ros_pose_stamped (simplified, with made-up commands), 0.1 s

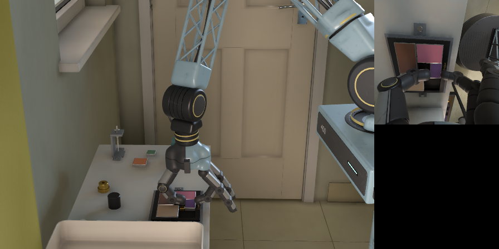R 506 -67 19, -5 0 -100, -99 12 5, 21, tips 0 -25 158, 30 105 171, 0 19 160, -30 106 171. Camera 617 1187 796, -8 -91 -40, -100 9 -1
pose: {position: {x: 0.5058, y: -0.0672, z: 0.0188}, orientation: {x: 0.662, y: -0.749, z: -0.017, w: 0.016}}
gripper: {position: 0.0207}
thumb: {thumb_x: 0.0000, thumb_y: -0.0250, thumb_z: 0.1580}
index: {index_x: 0.0303, index_y: 0.1053, index_z: 0.1710}
middle: {middle_x: 0.0000, middle_y: 0.0190, middle_z: 0.1604}
ring: {ring_x: -0.0303, ring_y: 0.1058, ring_z: 0.1709}

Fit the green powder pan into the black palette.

pose: {position: {x: 0.5065, y: -0.0708, z: 0.0322}, orientation: {x: 0.654, y: -0.756, z: -0.017, w: 0.016}}
gripper: {position: 0.0301}
thumb: {thumb_x: 0.0000, thumb_y: -0.0301, thumb_z: 0.1580}
index: {index_x: 0.0303, index_y: 0.1158, index_z: 0.1640}
middle: {middle_x: 0.0000, middle_y: 0.0255, middle_z: 0.1604}
ring: {ring_x: -0.0303, ring_y: 0.1163, ring_z: 0.1639}
